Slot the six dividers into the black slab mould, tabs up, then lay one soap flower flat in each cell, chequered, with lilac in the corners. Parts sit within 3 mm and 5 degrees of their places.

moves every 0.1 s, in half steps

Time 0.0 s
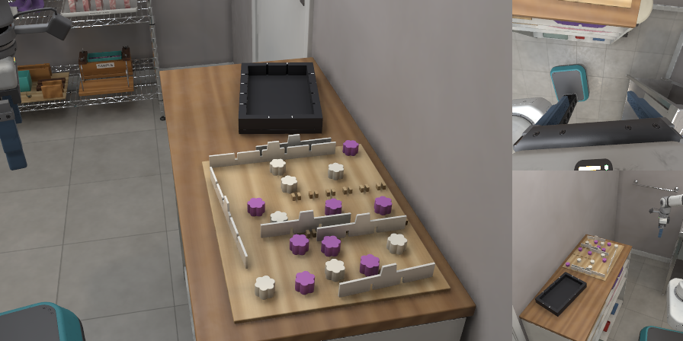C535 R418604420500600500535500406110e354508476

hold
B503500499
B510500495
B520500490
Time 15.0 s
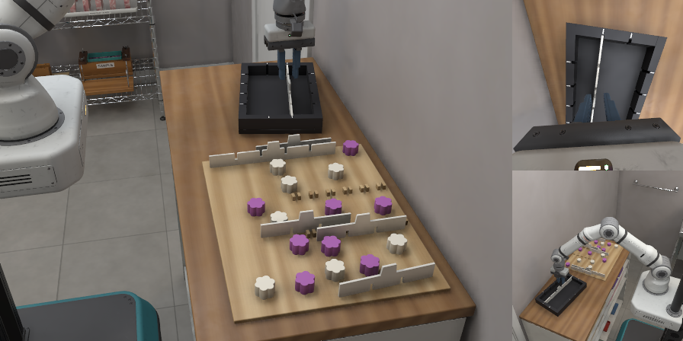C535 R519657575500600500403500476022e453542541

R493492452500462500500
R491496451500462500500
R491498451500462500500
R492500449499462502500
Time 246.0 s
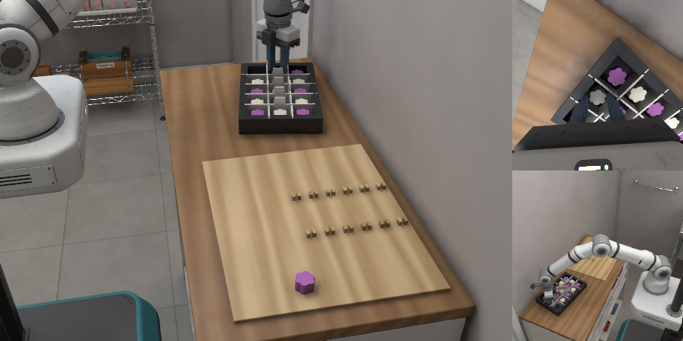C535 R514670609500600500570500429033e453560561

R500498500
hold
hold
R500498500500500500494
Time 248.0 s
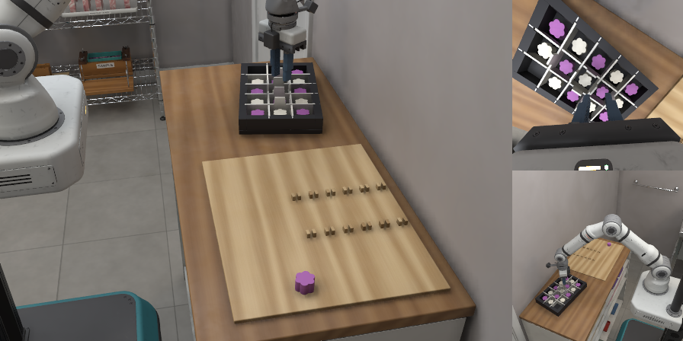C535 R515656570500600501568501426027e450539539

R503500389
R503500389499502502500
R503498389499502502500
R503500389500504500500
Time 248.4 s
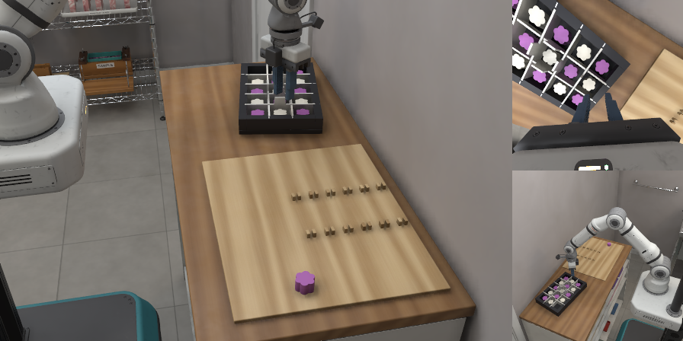C535 R515656547499600500566501425027e450534528

R503500389
R503498389498502499500
R503498389497502501500
R503498389
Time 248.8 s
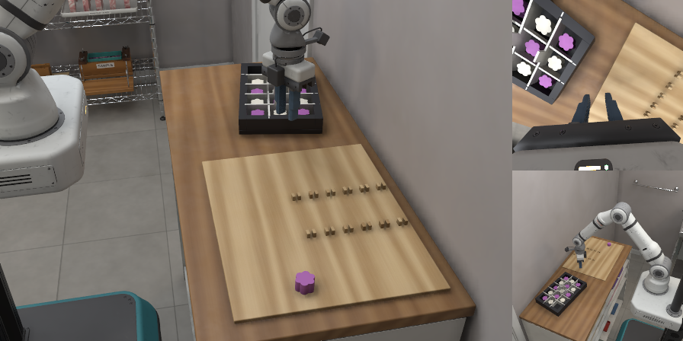C535 R516656524500600500565500424027e450532516

R503500389500504500500
R503500389
R503500389
R503500389498502499500
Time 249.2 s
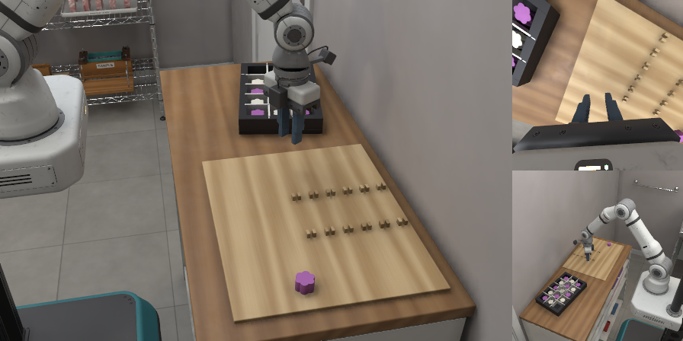C535 R516656501500600500563500423027e451531504

R503500389498504499500
R502500391
R502500391499504502500
R503498389
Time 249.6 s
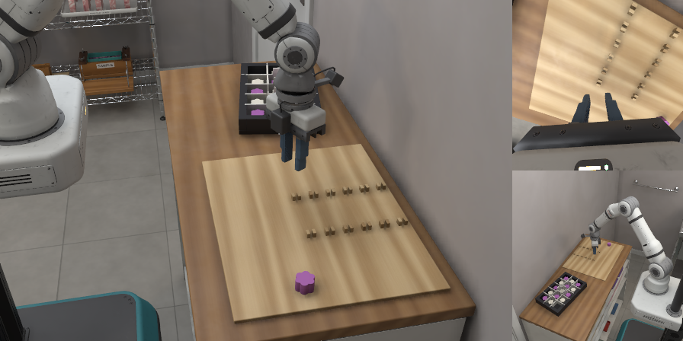C535 R516656478499600500561501421027e451532493

R503498389
R503500389498502499500
R503500389498504499500
R503500389
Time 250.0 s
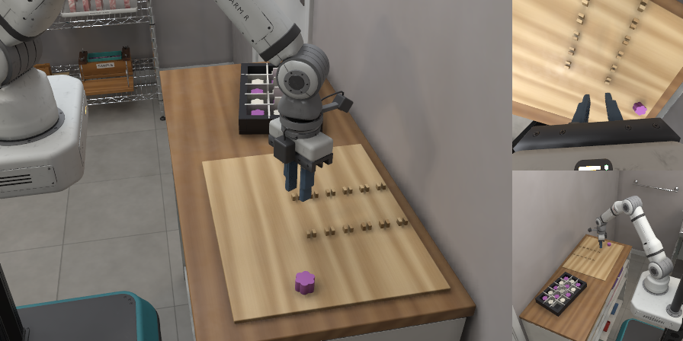C535 R517656458500600500560500420027e451535481

R503500389500502500500
R503502389500502500500
R502506391500504500500
R503514401
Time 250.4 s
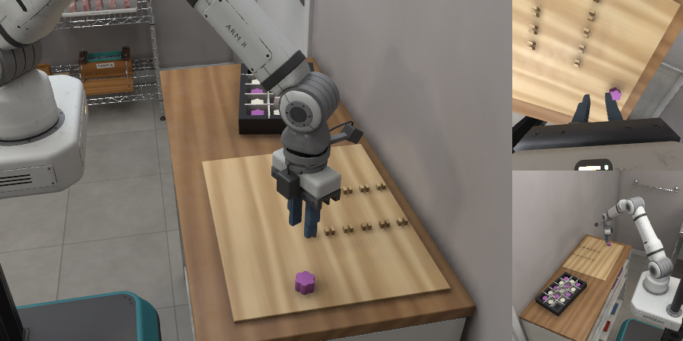C535 R517657432500600501558501419027e452541469

R502522416
R501524441
R502520469
R501512489
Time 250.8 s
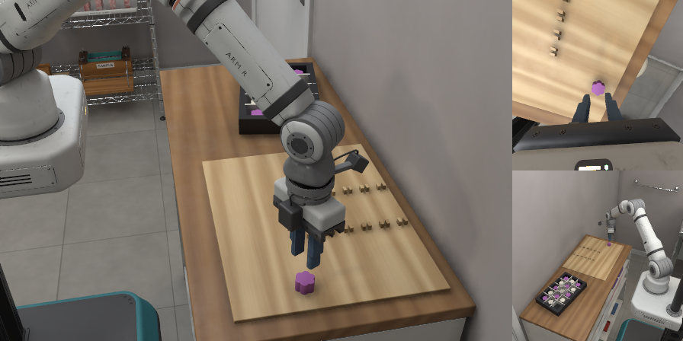C535 R517661422500600501558501419027e453548461

hold
hold
hold
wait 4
R500504500500500500519
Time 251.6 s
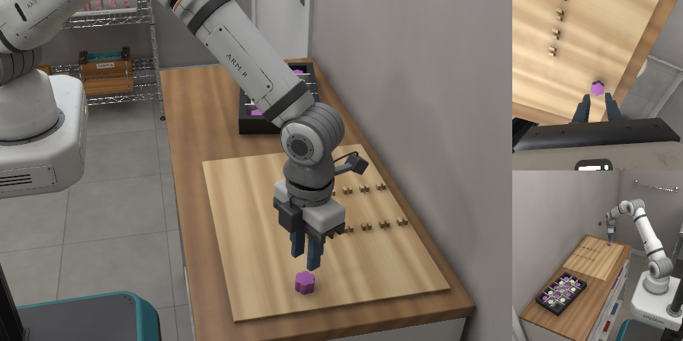C535 R517662421500600500558500419027e454548461

R500512500
R502526501
R502538501
R502540501500502500500
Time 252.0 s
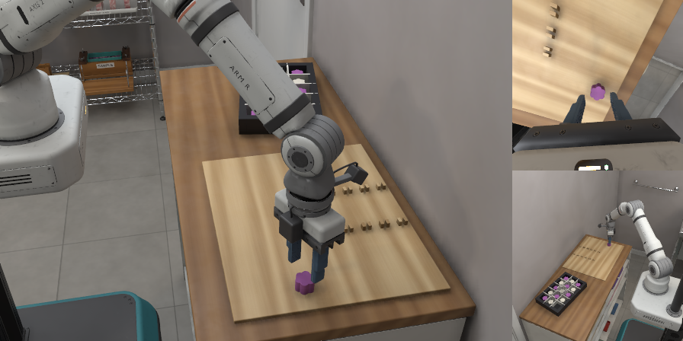C535 R518668421500600500558500419046e455551460

R500534500
R500522500
R500514500
hold
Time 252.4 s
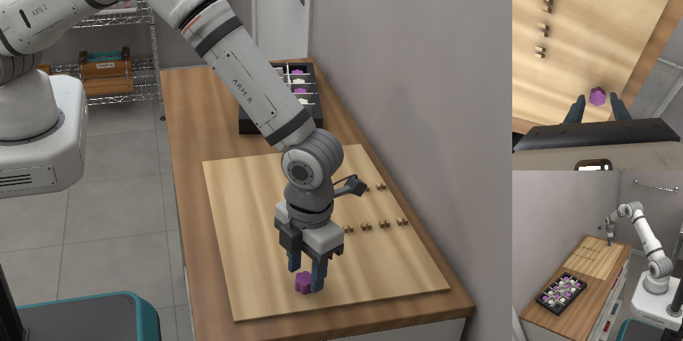C535 R518672421500600500558500418046e457554459

hold
hold
R498500499500500500481
hold
hold
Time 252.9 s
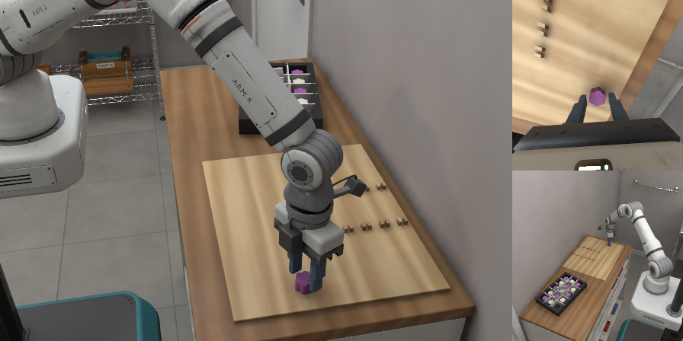C535 R518672421500600500558500418036e457554459

hold
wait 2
R500496500
R500492500
R500482500
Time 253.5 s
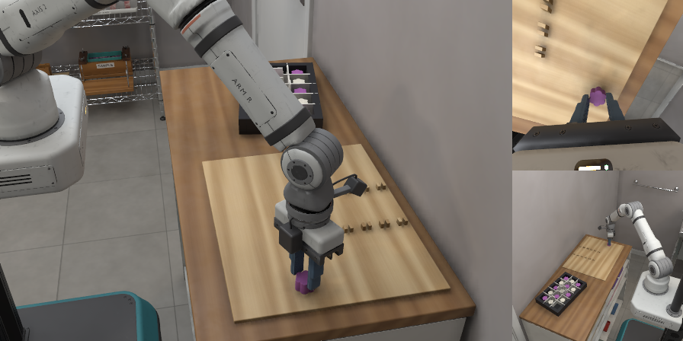C535 R518672421500600500558500418031e457554459

R499466502
R499444511500498500500
R498424529
R495424554
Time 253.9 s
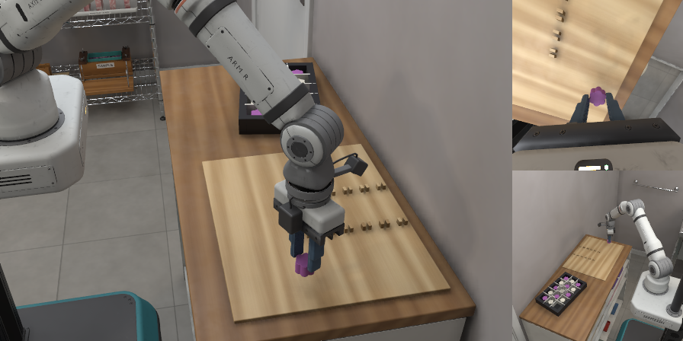C535 R518661424500600500558500419031e453547463

R492446583502498501500
R489472602
R488490610502496504500
R489498613
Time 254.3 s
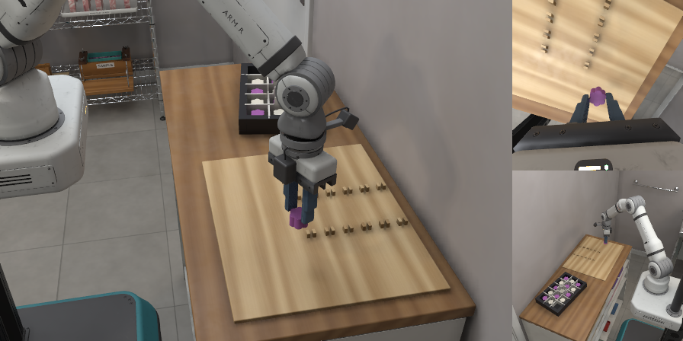C535 R516653443499600501560501420031e450537474

R489500613503498502500
R489500613503498502500
R487500612
R487500612502496501500
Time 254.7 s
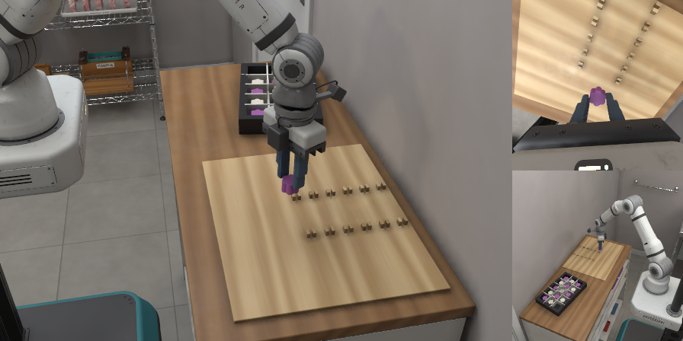C535 R514654467497600502561503421031e449532485

R487498612502496501500
R487498612503496502500
R489500613
R489500613503498502500
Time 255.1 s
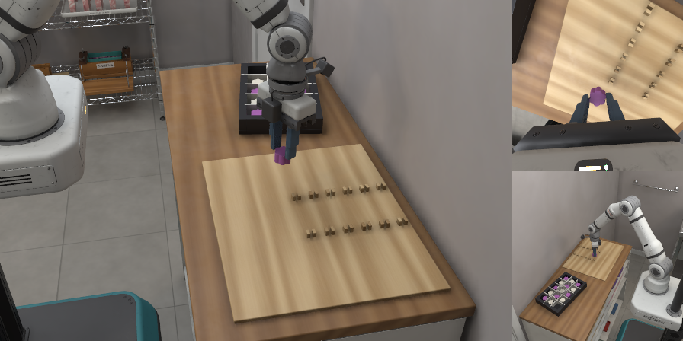C535 R511654490497600503563504422031e448529497

R489500613
R488500610502498501500
R488500610502496501500
R489498613503496502500
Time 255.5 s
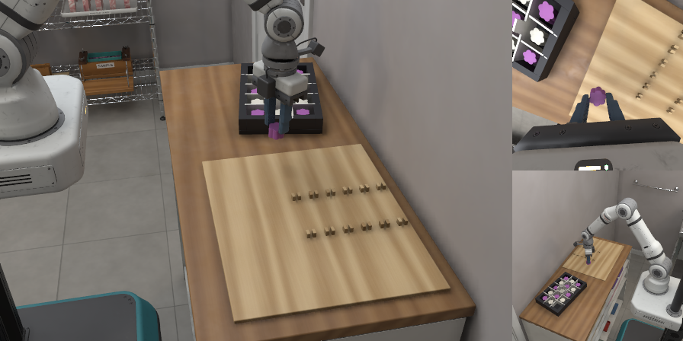C535 R509654513496600504564506423031e447528508

R489498613
R489500613503498502500
R487500612
R487500612502496501500
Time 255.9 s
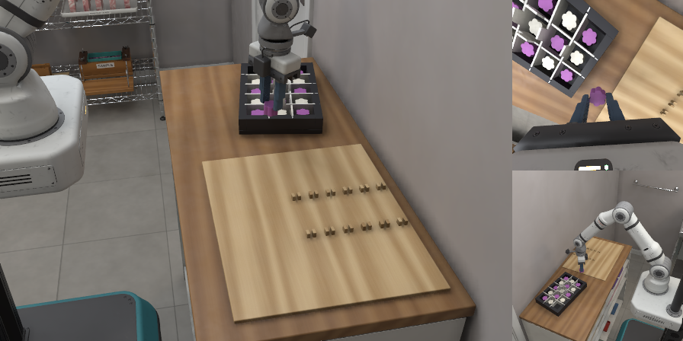C535 R507654537494600505565507425031e446529519

R487500612502496501500
R490500611503498502500
R490500611503498502500
R488498610
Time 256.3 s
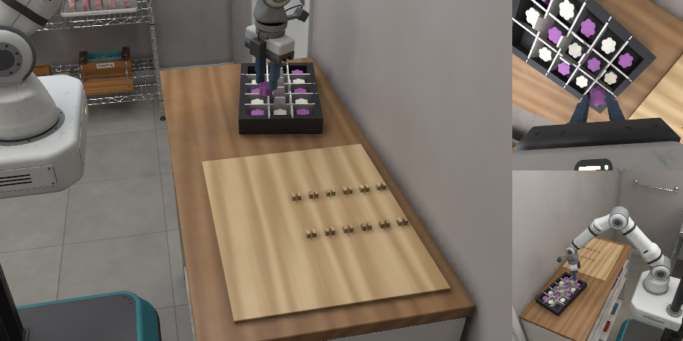C535 R505654560493600506567509426031e446531531

R487498612502498501500
R487500612503496502500
R489502613
R489502613504498500500
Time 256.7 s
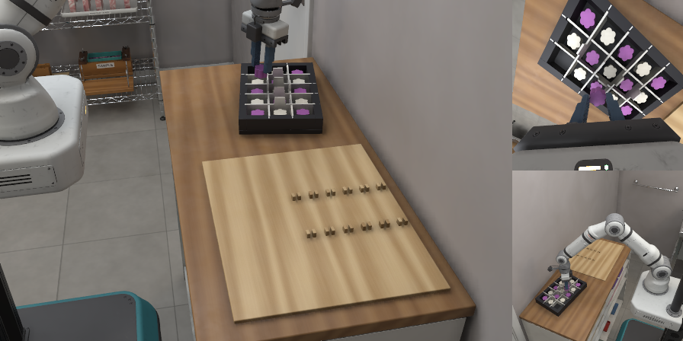C535 R503654584492599507568511427031e445536543

R487502612503498499500
R489508602502498501500
R491512589502498501500
R493516565
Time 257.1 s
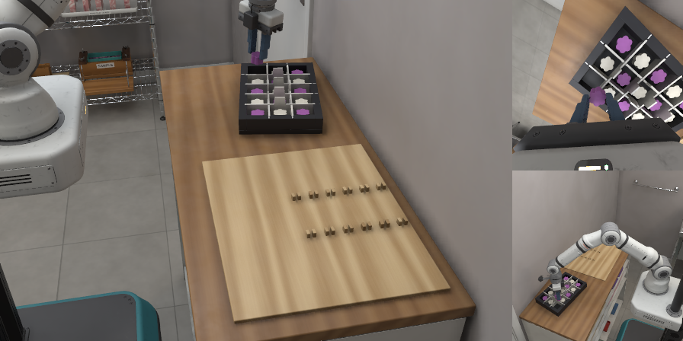C535 R501655605491599508569512429031e445544554

R495514536
R499510513
hold
hold
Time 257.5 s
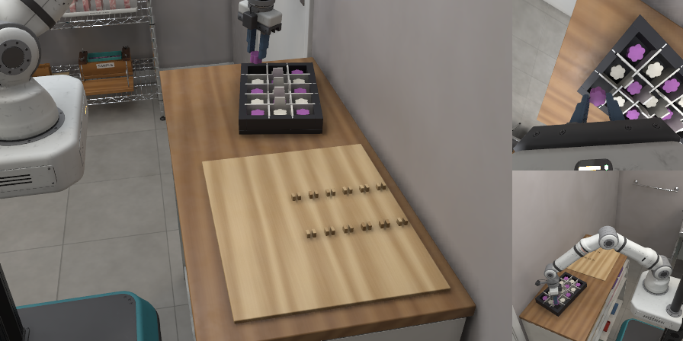C535 R500658610492599508569512429031e446546557

hold
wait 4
R498514499
R497528498
R497538498
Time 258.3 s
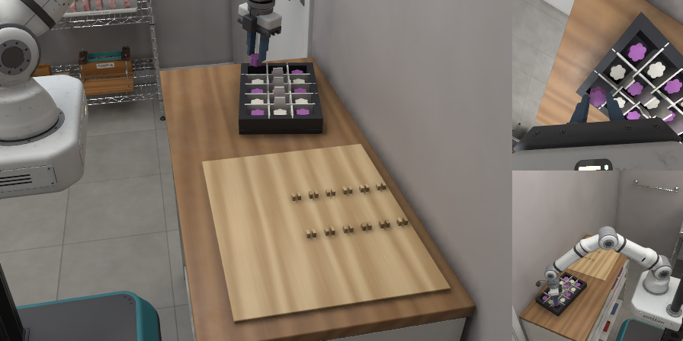C535 R500660610492599508569512429031e446548557

R498540499
R500534500
R500524500
R505512496
